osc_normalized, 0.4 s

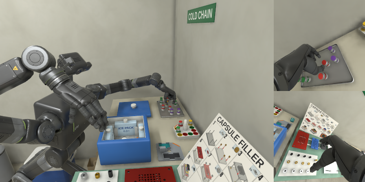R 378 -300 360, 0 0 -100, 100 0 0, 96, tips 15 -12 123, 21 106 124, 4 106 125, -13 107 122, -28 104 102. L 564 455 77, 1 0 -100, -89 -46 -1, 17, tips 15 -24 124, 15 -70 125, 6 -43 74, -10 -41 66, -22 -39 59. Base. Camera 661 -688 628, -27 89 -36, 96 27 -6

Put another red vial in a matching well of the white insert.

[0.000, 0.000, 0.000, 0.000, 0.000, 0.000, -1.00, 0.000, 0.000, 0.000, 0.000, 0.000, 0.000, 0.000, 0.000, 0.000, 0.000, 0.000, 0.000, 0.000, 0.000, 0.000, 0.002, -0.010, -0.002, 0.000, 0.000, 0.000, 0.64, 0.000, 0.000, 0.000, 0.000, 0.000, 0.000, 0.000, 0.000, 0.000, 0.000, 0.000, 0.000, 0.000, 0.000, 0.000, 0.000, 0.000, 0.000]
